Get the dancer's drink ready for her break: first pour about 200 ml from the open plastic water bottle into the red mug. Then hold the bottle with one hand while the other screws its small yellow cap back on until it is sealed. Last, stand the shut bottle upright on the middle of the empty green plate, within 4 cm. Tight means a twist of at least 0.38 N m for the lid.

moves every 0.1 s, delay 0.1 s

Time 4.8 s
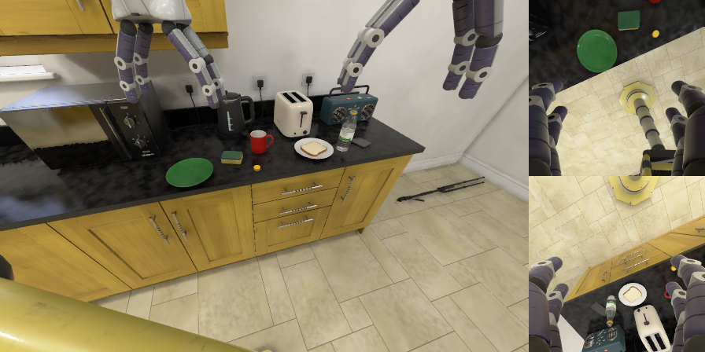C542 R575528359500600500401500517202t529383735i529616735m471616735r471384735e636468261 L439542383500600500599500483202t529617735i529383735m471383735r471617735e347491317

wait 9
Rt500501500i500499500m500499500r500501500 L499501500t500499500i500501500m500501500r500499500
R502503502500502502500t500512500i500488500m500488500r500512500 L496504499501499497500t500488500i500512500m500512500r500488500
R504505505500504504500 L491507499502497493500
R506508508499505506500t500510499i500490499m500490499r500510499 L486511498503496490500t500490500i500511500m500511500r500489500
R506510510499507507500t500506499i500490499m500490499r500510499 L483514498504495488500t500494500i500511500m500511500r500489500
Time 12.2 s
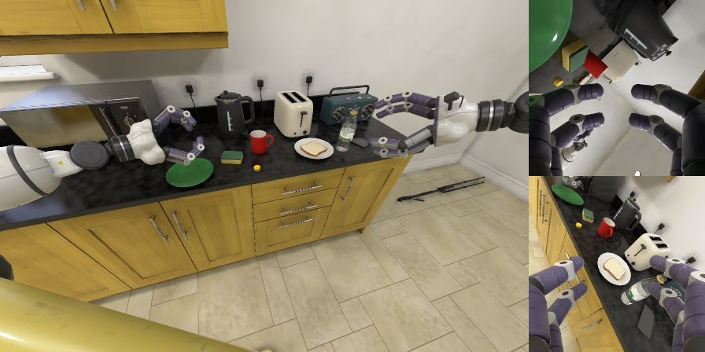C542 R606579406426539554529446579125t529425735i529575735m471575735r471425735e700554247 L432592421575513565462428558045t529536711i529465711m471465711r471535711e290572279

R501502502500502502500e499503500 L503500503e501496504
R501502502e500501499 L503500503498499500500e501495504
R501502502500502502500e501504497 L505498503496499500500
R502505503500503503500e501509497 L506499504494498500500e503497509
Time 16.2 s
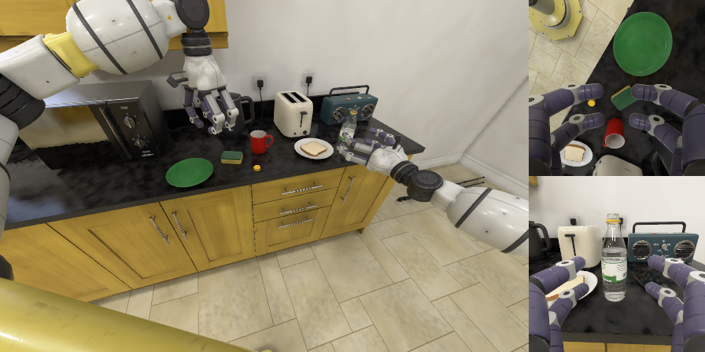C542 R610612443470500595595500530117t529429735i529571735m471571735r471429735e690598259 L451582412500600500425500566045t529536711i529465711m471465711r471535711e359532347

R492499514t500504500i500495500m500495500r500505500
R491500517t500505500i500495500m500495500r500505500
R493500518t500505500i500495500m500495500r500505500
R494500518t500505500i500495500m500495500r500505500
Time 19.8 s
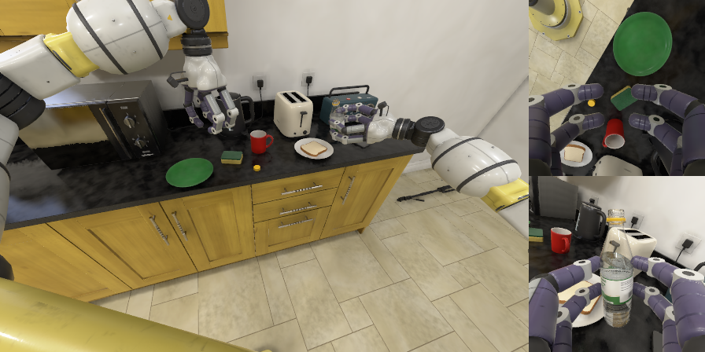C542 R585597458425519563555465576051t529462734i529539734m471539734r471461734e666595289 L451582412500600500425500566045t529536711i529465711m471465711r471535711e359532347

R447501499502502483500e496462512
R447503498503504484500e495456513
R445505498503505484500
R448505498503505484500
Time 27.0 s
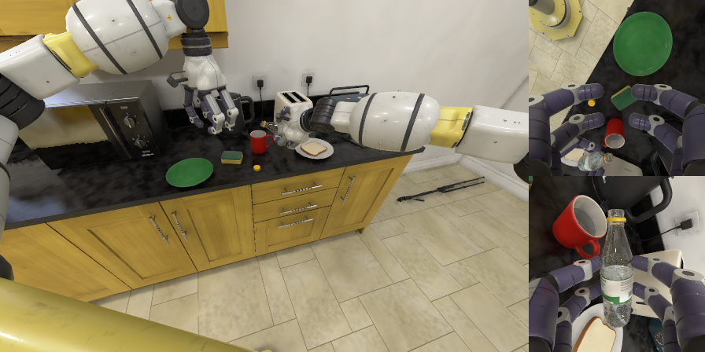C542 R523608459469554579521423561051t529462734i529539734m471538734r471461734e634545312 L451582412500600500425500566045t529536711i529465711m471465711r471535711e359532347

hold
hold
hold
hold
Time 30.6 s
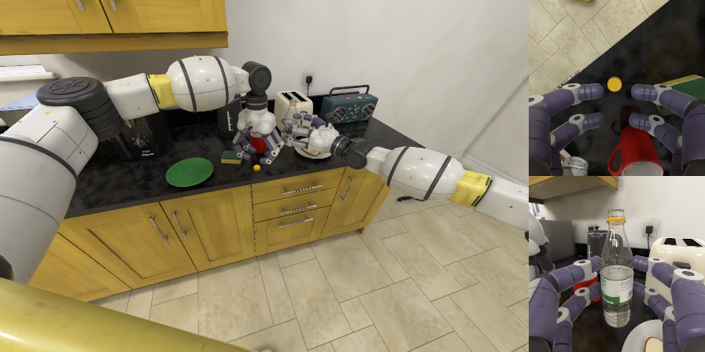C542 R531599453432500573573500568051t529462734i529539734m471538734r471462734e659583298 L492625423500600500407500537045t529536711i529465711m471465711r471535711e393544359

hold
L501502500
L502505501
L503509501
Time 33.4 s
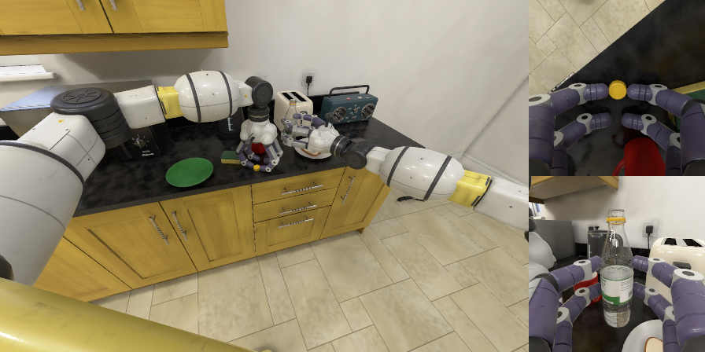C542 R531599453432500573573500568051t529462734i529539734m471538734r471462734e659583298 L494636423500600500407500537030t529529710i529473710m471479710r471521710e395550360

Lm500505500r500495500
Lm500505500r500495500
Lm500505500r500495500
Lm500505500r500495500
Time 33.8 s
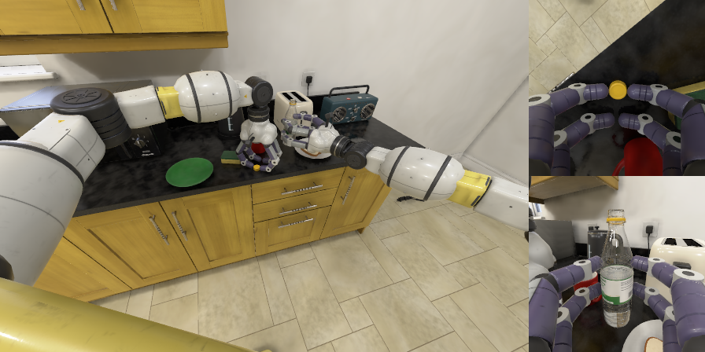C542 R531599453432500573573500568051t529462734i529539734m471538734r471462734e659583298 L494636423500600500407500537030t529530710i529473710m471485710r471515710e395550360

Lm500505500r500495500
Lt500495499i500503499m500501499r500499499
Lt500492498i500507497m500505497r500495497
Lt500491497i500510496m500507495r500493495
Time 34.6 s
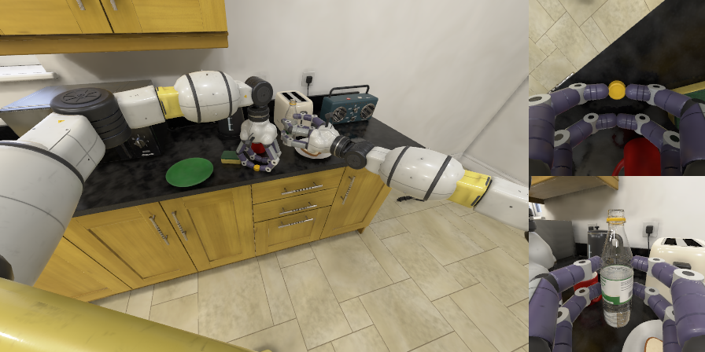C542 R531599453432500573573500568051t529462734i529539734m471538734r471462734e659583298 L494636423500600500407500537026t529526710i529474710m471490709r471511709e395550360

hold
hold
hold
hold
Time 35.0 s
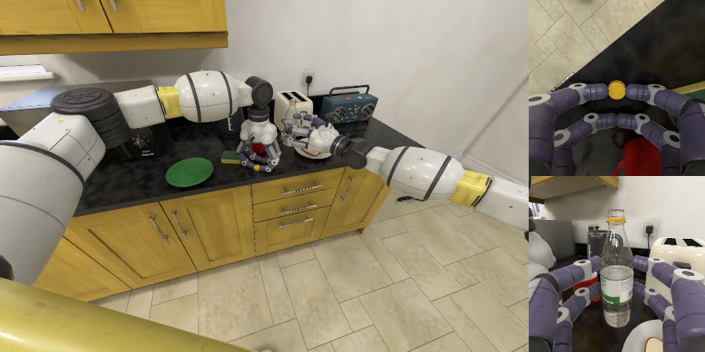C542 R531599453432500573573500568051t529462734i529539734m471538734r471462734e659583298 L494636423500600500407500537026t529526711i529474710m471490710r471510710e395550360

hold
hold
hold
hold
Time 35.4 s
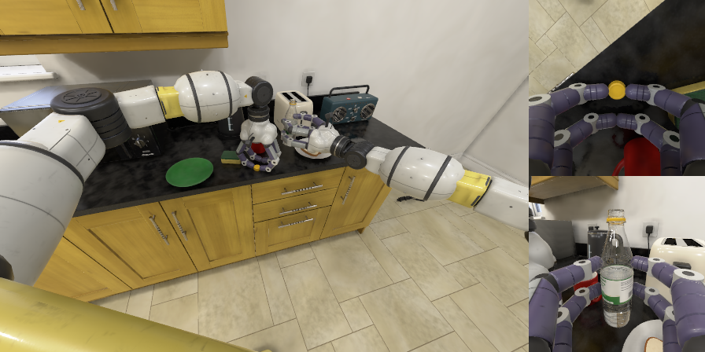C542 R531599453432500573573500568051t529462734i529539734m471538734r471462734e659583298 L494636423500600500407500537026t529526711i529474710m471490710r471510710e395550360

hold
hold
hold
hold
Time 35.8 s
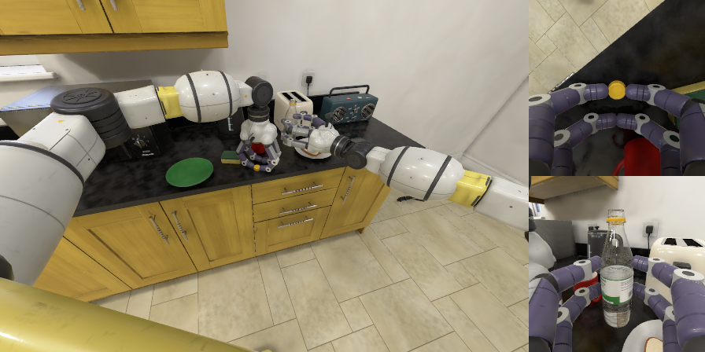C542 R531599453432500573573500568051t529462734i529539734m471538734r471462734e659583298 L494636423500600500407500537026t529526711i529474710m471490710r471510710e395550360

hold
L501494500
L501486500
L500475500500499500500e501485498
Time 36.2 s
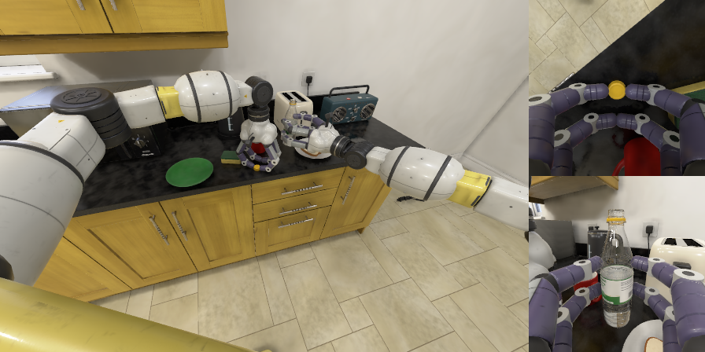C542 R531599453432500573573500568051t529462734i529539734m471538734r471462734e659583298 L494636423500600500407500537026t529526711i529474710m471490710r471510710e395550360

L499467501e503481498
L500460501500499500500
L500455501500498500500
L500449502500497500500
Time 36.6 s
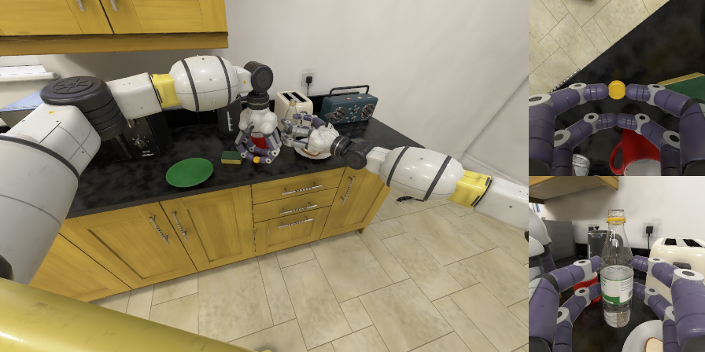C542 R531599453432500573573500568051t529462734i529539734m471538734r471462734e659583298 L494623424500600500407500536026t529526711i529474710m471490710r471510710e395543359

L499446503499496501500
L499447504499494501500
R500500499 L499447505500493501500
R496500493 L498450504500493501500
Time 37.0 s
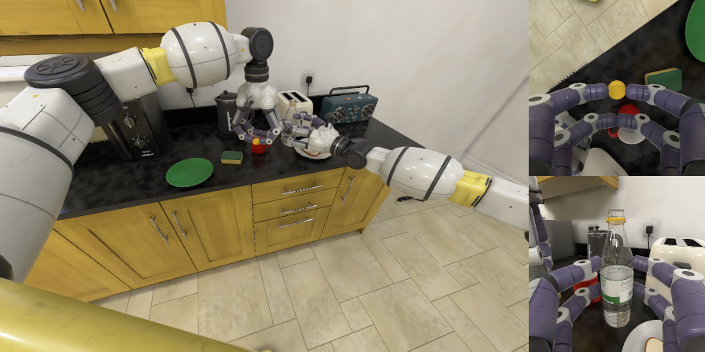C542 R531599453432500573573500568051t529462734i529539734m471538734r471462734e659583298 L494599425501600500404501530026t529526711i529474710m471490710r471510710e398532357

R491500488 L498451505500492501500
R488499484 L500461505500493501500
R491500485e492559486 L500473504500494501500
R493500485e493542488 L499479503500495501500
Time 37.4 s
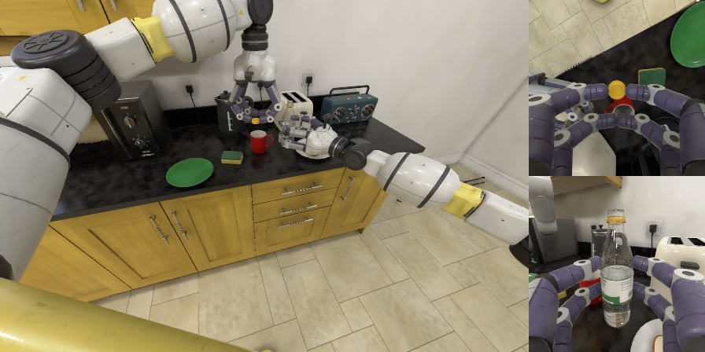C542 R528599448432502573573500568051t529462734i529539734m471538734r471462734e658599294 L493579427501600500402501519026t529526711i529474710m471490710r471510710e404523354

R491498486e492535490 L499480503501495501500
R485499479e488542488 L499479503501494500500
R478500469 L499479505500492500500
R473500465 L499484504500493501500
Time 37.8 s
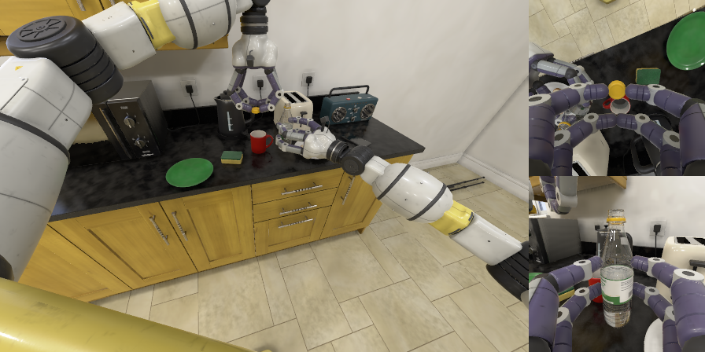C542 R524599441432502573573500568051t529462734i529539734m471538734r471462734e655616289 L493570428500600500401500510026t529526711i529474710m471490710r471510710e408518353

R469499467
R464500470e464548488
R461499473 L499501500
R459500475
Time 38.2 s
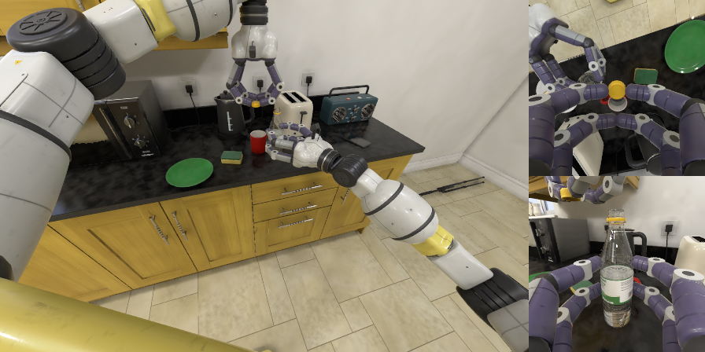C542 R511599427432501574574500568051t529462734i529539734m471538734r471462734e644637283 L492566429500600500400500504026t529526711i529474710m471490710r471510710e411516352

R459501475
R466510479 L500500500
R480519487
R490524494e494514489 L501504500
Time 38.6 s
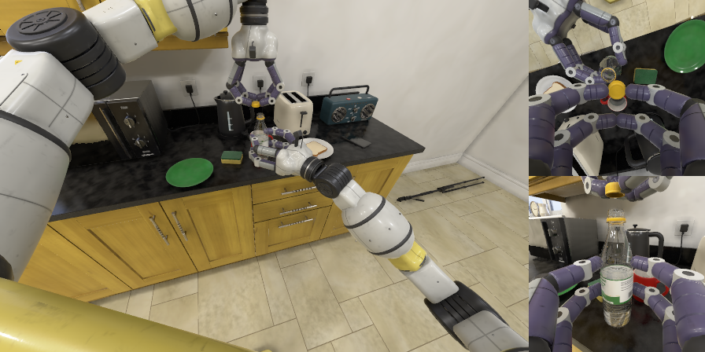C542 R496601417433501574574500567051t529462734i529539734m471538734r471462734e628651280 L492566429500600500400500504026t529526711i529474710m471490710r471510710e411516352

R496522498e501507492 L501511500
R499516499e502504494 L500517500
R500512500e502502496 L499521501
R500508500e502501498 L499520500
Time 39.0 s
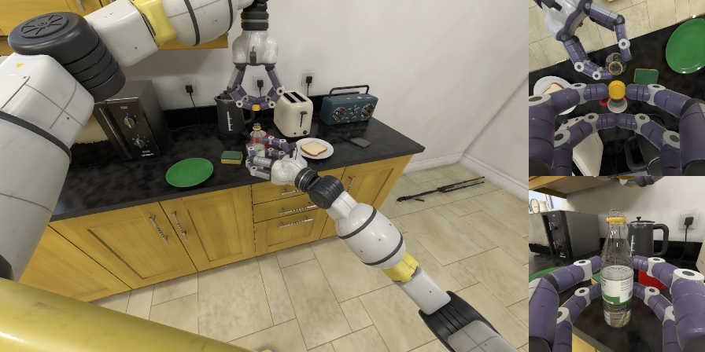C542 R493610415432500574574500568051t529462734i529539734m471538734r471462734e626656276 L493570429499600500400499504026t529526711i529474710m471490710r471510710e409518353

R500506500e501500499 L500517500
Re501500499 L500510500
R500504500 L500503500500500499500
hold
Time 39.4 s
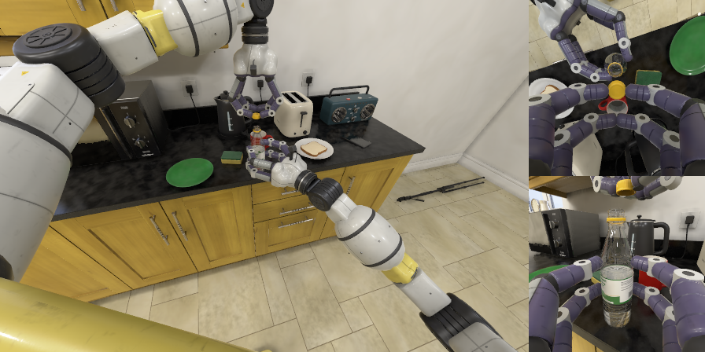C542 R493612415432499573573500568051t530462734i529539734m471538734r471462734e627656275 L492577429499600500400499504026t529526711i529474710m471490710r471510710e407521354

hold
hold
L500501498
L500503494
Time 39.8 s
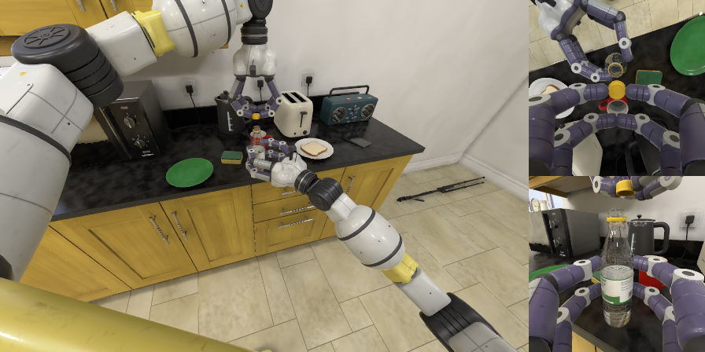C542 R493612415432500573573500568051t530462734i529539734m471538734r471462734e626656275 L492577429500600500400500504026t529526711i529474710m471490710r471510710e406522354

L501504491
L501505490
L501507490
L501508491
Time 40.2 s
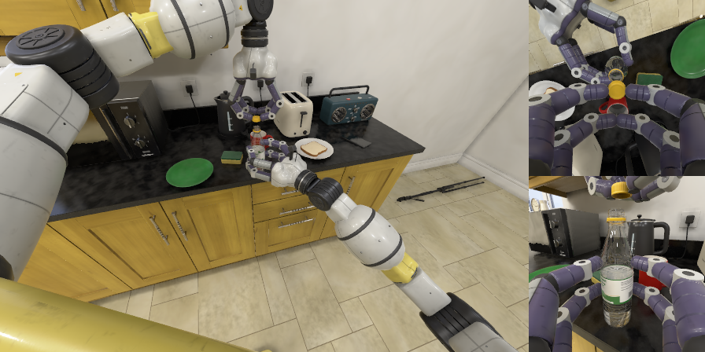C542 R493612415432500573573500568051t530462734i529539734m471538734r471462734e627656276 L493579426500600501400500504026t529526711i529474710m471490710r471510710e403522354

L500508494
L500508498
L500508500
L500508500
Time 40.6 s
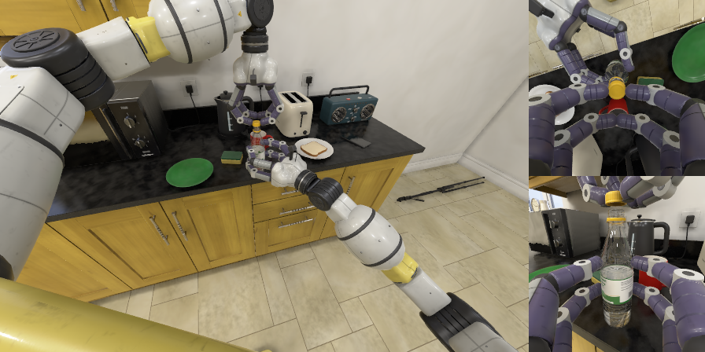C542 R493612415432500573573500568051t530462734i529539734m471538734r471462734e627656276 L493582423500600501400500504026t529526711i529474710m471490710r471510710e400523354

L500507500499500500500
L500506500
L500504500
hold
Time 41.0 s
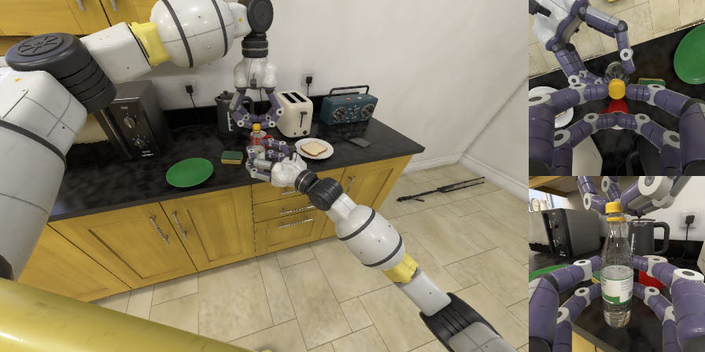C542 R493612415432500573573500568051t530462734i529539734m471538734r471462734e626656275 L493585423500600500400500504026t529526711i529474710m471490710r471510710e400525355

L500501501
hold
L501501500500501500500t500492496i500512496m500509495r500491495
L502501500500509500500t500488494i500517493m500514492r500486492
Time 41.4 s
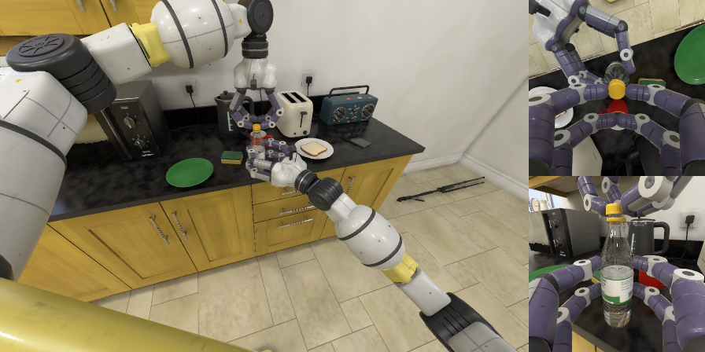C542 R493612415432500573573500568051t530462734i529539734m471538734r471462734e626656276 L493585423500600500400500504026t529526711i529474710m471490710r471510710e400525355

L505502500500518500500t500487493i500520491m500516490r500484490
L508502499500530500500t500486493i500521491m500517490r500483490
L510502497501540500500
L510503495501544500500
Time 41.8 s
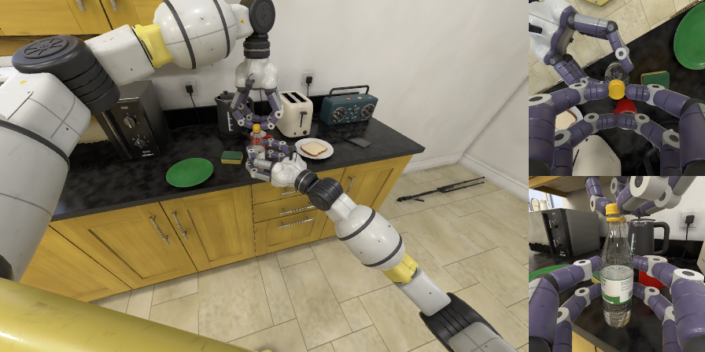C542 R493612415432500573573500568051t530462734i529539734m471538734r471462734e626656275 L495585423500600499405500531024t529525710i529474710m471490709r471510709e402526355

L509503493500544500500
L508503492500544500500
L506503491501544500500e497502500
L504503490501544500500e495502500
